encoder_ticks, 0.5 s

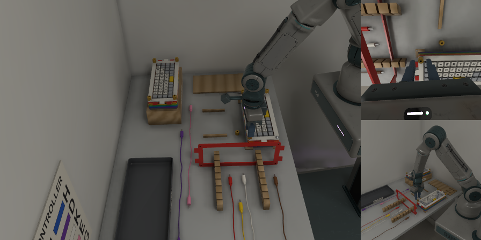R joints -35 34 -31 127 38 28 159, 452 57 81, 0 -1 -100, -8 -100 1, 26. Torso joints 552. Base. Camera 739 930 980, -4 -73 -68, -99 12 -7
1649,2439,1691,3489,2475,2368,3855,26,552,0,0,2048

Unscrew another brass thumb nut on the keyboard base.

1659,2475,1706,3492,2541,2341,3796,26,552,0,0,2048
